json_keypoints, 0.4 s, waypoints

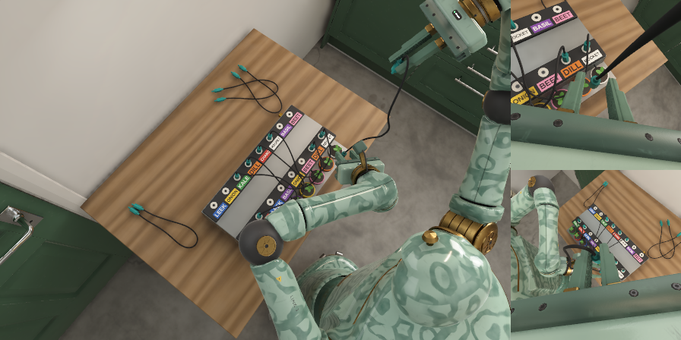R 478 -206 536, 19 67 -71, 96 -28 0, 12. L 439 -180 184, 60 -38 -71, -53 -85 2, 30. Base. Camera 364 261 1030, 22 -24 -95, -63 -77 5
{"right": {"points": [454.8, -286.6, 621.9, 462.0, -201.3, 536.3, 493.3, -210.2, 536.2]}, "left": {"points": [367.2, -134.4, 268.9, 425.5, -201.7, 184.7, 451.9, -159.0, 183.8]}, "base": [0.0, 0.0, 0.000]}

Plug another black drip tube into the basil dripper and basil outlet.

{"right": {"points": [454.4, -286.7, 622.0, 467.5, -203.0, 536.3, 487.1, -208.6, 536.3]}, "left": {"points": [373.0, -137.9, 268.1, 431.4, -205.4, 184.1, 457.9, -162.8, 183.2]}}
